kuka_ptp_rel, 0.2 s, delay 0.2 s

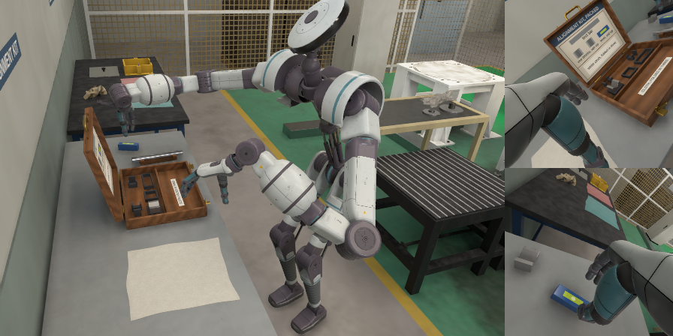R joints 64 70 -39 81 44 -111 120, 601 -768 113, 0 1 -100, -54 -84 -1, 52, tips 21 22 153, 29 94 155, 6 95 155. L joints 56 38 -37 132 42 -79 21, 595 46 175, 14 -10 -98, -76 63 -18, 119, tips 22 14 152, 30 -130 154, 6 -130 154. Torso joints 479. Base. Camera 1146 1071 950, -51 -70 -49, -82 57 4

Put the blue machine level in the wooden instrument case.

R: PTP_REL {A1 0.08, A2 -0.13, A3 -0.07, A4 -0.27, A5 -0.09, A6 0.09, A7 -0.14}
R: GRIP(52.7)
L: PTP_REL {A1 0.07, A2 -0.11, A3 -0.09, A4 -0.13, A5 -0.05, A6 -0.04, A7 -0.02}
